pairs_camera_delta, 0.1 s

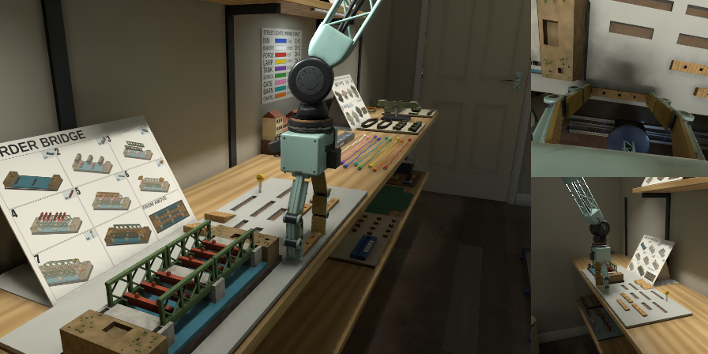R 90 136 935, 0 96 29, 43 -26 86, 135. Camera 430, 0 -96 -29

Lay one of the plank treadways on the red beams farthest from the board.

position x=+0 y=+0 z=+0 rotation rx=+0.0 ry=+0.0 rz=+0.1 grip=-9
